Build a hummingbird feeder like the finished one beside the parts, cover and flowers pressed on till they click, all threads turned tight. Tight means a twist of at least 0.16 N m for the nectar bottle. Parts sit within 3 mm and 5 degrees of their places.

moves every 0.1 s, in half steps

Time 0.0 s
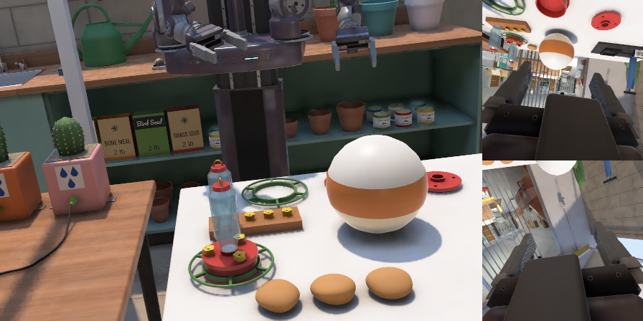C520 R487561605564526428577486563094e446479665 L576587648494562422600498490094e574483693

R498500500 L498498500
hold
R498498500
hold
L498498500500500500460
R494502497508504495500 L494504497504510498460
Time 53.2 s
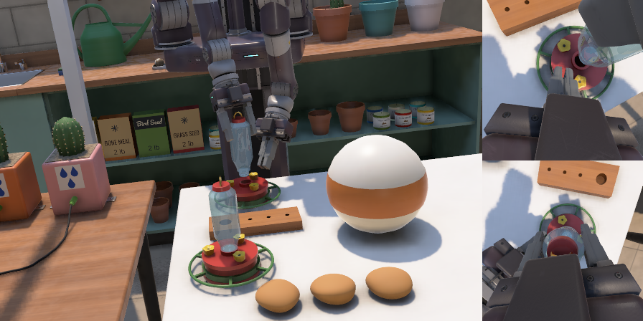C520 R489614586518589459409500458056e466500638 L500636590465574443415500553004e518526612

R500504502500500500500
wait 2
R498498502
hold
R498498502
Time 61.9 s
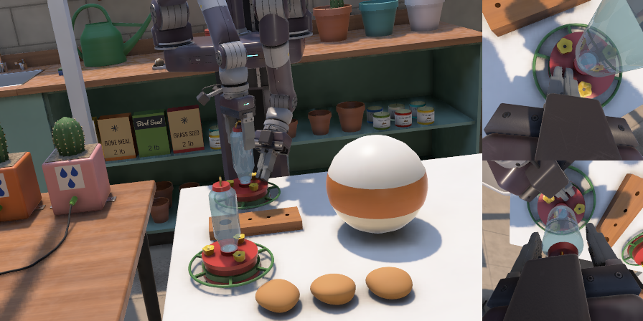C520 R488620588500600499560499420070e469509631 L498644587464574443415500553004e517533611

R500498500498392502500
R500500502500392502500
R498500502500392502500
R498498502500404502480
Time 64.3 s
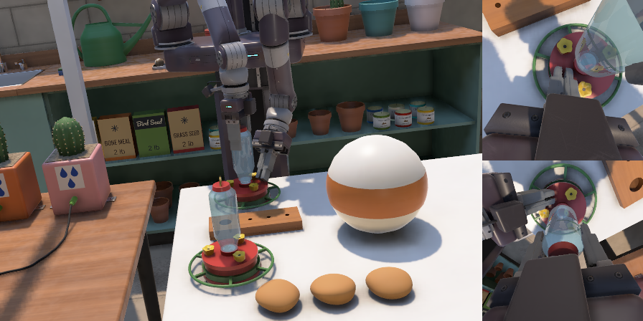C520 R488620589499600501452500412055e469510630 L498644587464574443415500553004e517533611

R500506498498612498500
R500506498498610498500
R500506500498610498500
R500506500500602498500
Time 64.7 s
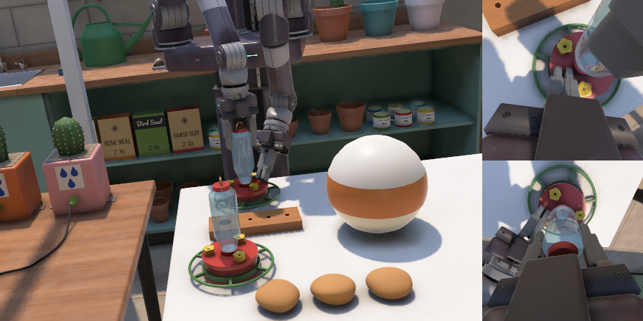C520 R488620589500600500403500476055e469510630 L498644587464574443415500553004e517533611

R500506500500574498500
R500506500500550498500
R500506500500540498500
R500506500500538498500
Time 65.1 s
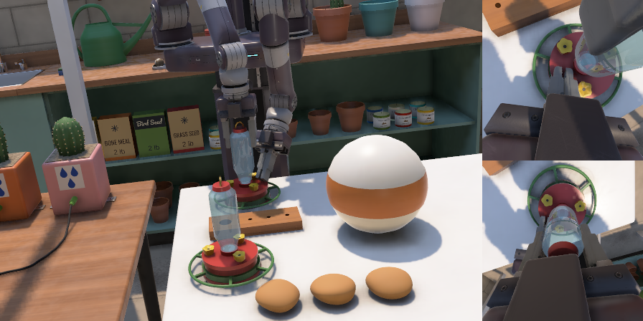C520 R488620588500600500402500519055e469511630 L498644587464574443415500553004e517533611

R500506500498538498500
R500506500498546496500
R500506500500574496500
R500506500500598496500
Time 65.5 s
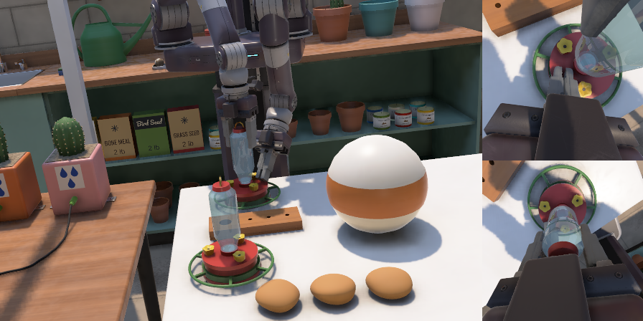C520 R488620588499600500417500556055e469511630 L498644587464574443415500553004e516533611

R500506500498608496500
R500508500498610496500
R500506498497612494500
R500506498497612494500
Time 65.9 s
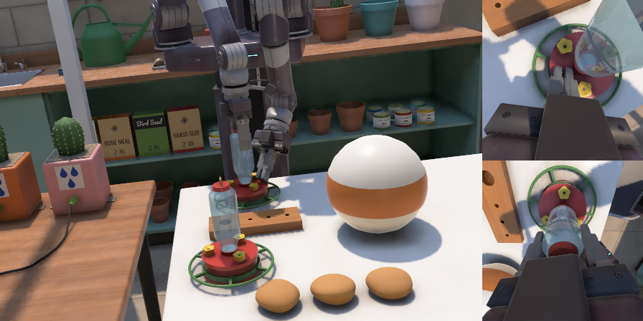C520 R488620588499600500483500599055e469511630 L498644587464574443415500553004e516533611

R500506498498610496500
R498506500496610496500
R498506500496612496500
R498506500498598498500
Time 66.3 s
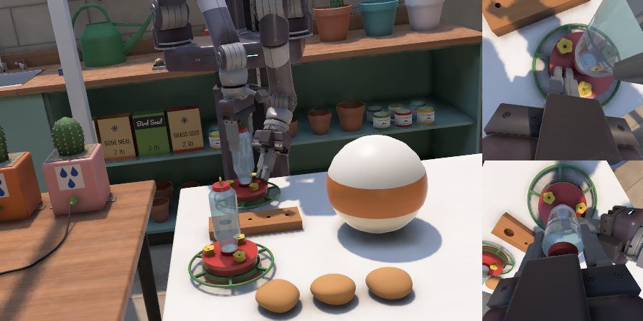C520 R488621588500600500561500579055e469511630 L498644587464574443415500553004e517533611

R498504500498556498500
hold
R498504500498504500500
hold
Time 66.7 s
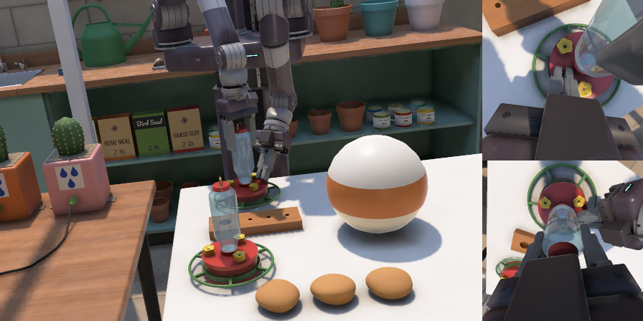C520 R488621588500600499578500562055e469511631 L498644587464574443415500553004e517533611

hold
R498504500498502500515
hold
hold
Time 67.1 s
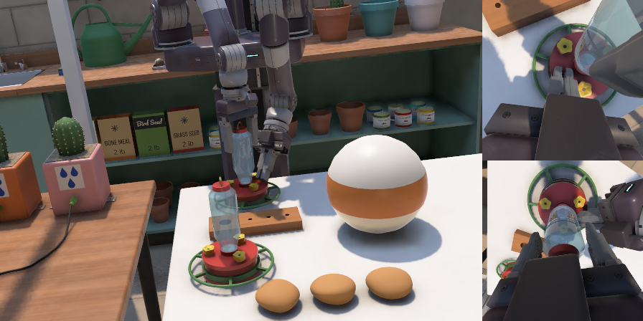C520 R488621588500600499579500562070e469511630 L498644587464574443415500553004e517533611

hold
R500498502498486500500
R500498502500446500500
R500498502500408500500
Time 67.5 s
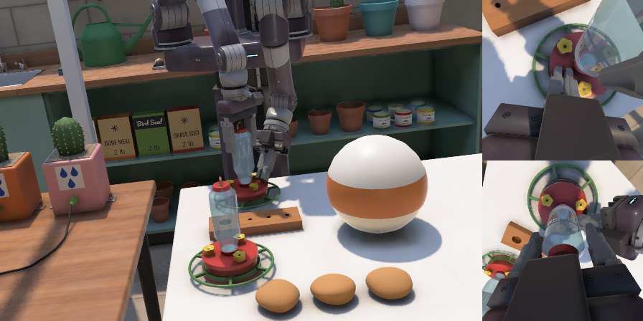C520 R488621588501600499559501581070e469511631 L498644587464574443415500553004e517533611

R500498500500394500500
R498498502498392502500
R498500502498392502500
R500500502500390500500
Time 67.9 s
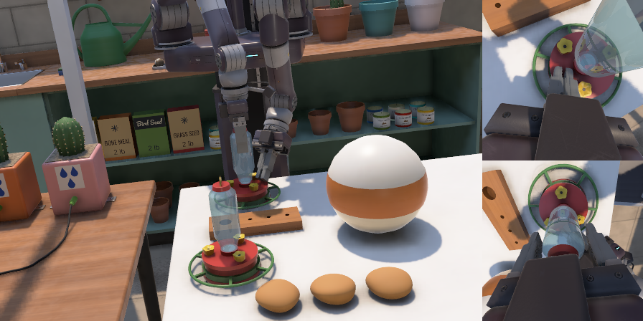C520 R488621588501600499481501598070e469511631 L498644587464574443415500553004e517533611

R500498502500390500500
R498498500500392502500
R498498502500392502500
R500498502500392502500
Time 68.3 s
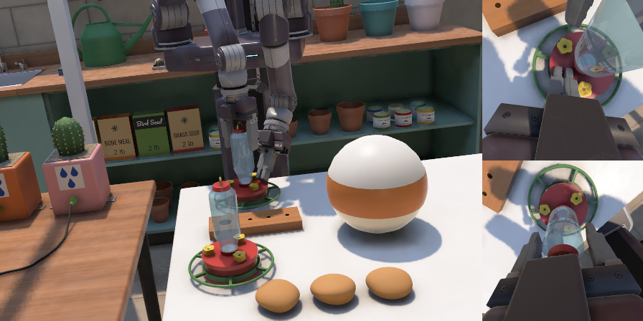C520 R488621588501600500415501553070e469511630 L498644587464574443415500553004e517533611

R500498502500392502500
R498500502500390500500
R498500502500390500500
R498498502500392502500
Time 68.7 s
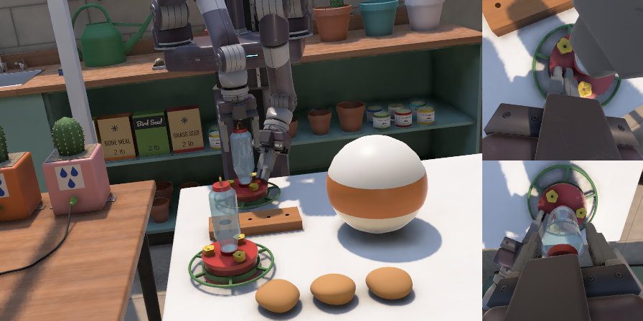C520 R488621588500600501404501473070e469512630 L498644587464574443415500553004e517533611

R498498502498392502500
R500500502498400500500
R500500502500428500500
R498498500500454502500
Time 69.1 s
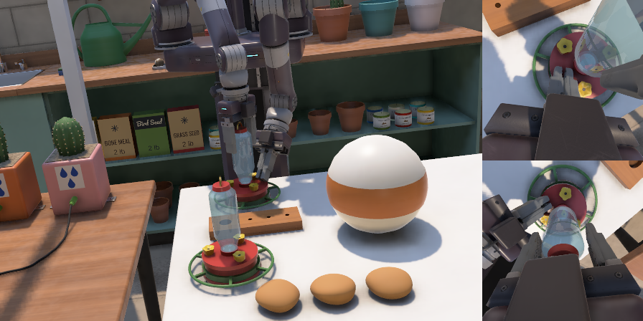C520 R488621588500600500439500421070e469512630 L498644587464574443415500553004e517533611

R498498500500464502500
R500498502500464500500
R500498502500464500500
R498500502500456500500
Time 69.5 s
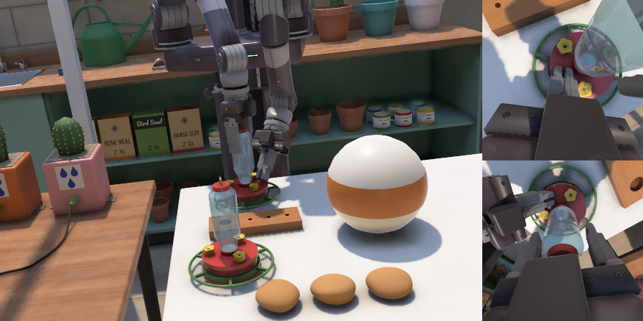C520 R488621588499600500463500407070e469512630 L498644587464574443415500553004e517533611

R498500502500428500500
R498498502498404502500
R500498500498394502500
R500498500500392502500
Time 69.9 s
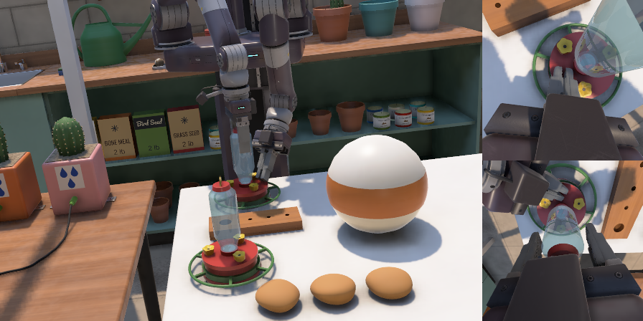C520 R488621588499600500533500406070e469512631 L498644587464574443415500553004e517533611

R500498502500390500500
R500498502500390500500
R498498500498392502500
R498500500498392502500
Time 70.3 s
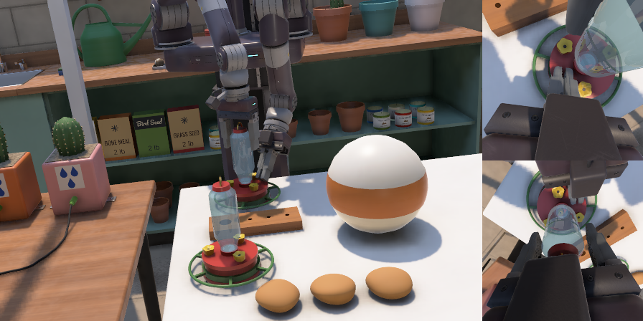C520 R488621588499600498592500460070e469511631 L498644587464574443415500553004e517533611

R500500502500392500500
R500498502500406500480
R498498502500446500500
R498498502500482500500
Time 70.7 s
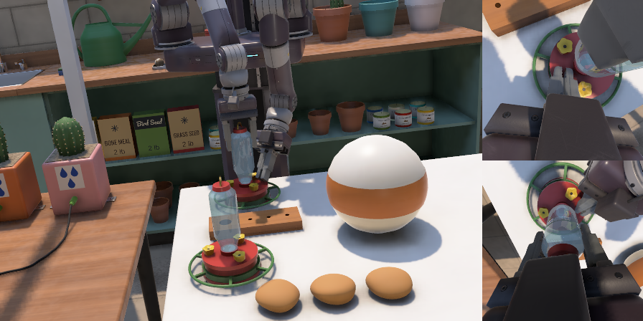C520 R488621588500600499599500514055e469511631 L498644587464574443415500553004e517533611

R498500502
R498502502
R498506502500502500494
R498508502
hold
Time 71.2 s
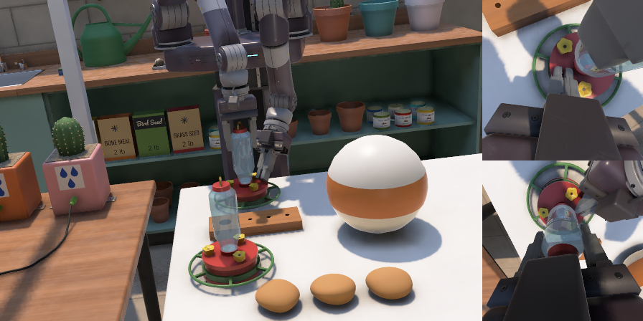C520 R488621588500600499599500514055e469511631 L498644587464574443415500553004e517533611

R498508502500514500500
R498508502500554500500
R498506502500592500500
R498506502500608498500
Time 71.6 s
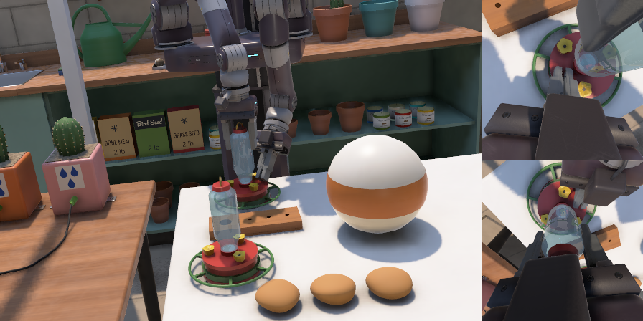C520 R488621588499600499595500468055e469512631 L498644587464574443415500553004e517533611

R498508502500610498500
R500506502500610498500
R500506502500610498500
R500506502500612496500
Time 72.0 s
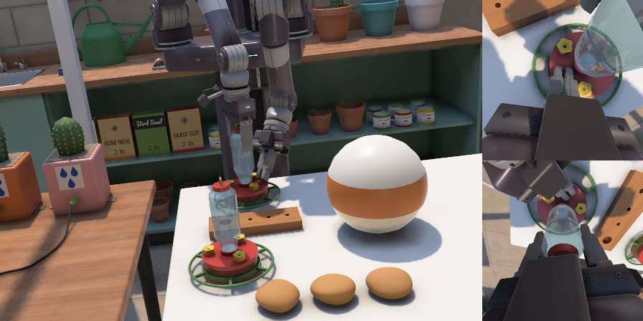C520 R488622588498600500541501409055e469512630 L498644587464574443415500553004e517533611

R500508502500612496500
R500506500498612498500
R500506500498610498500
R500506500498610498500
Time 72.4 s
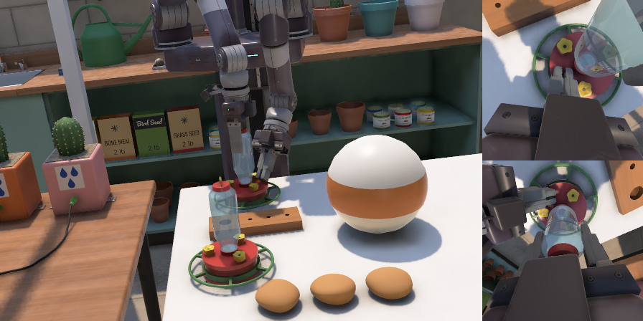C520 R488622589499600501461500408055e469512630 L498644587464574443415500553004e517533611

R500506500498602498500
R500506500498574498500
R500506500500548498500
R500506500500540500500
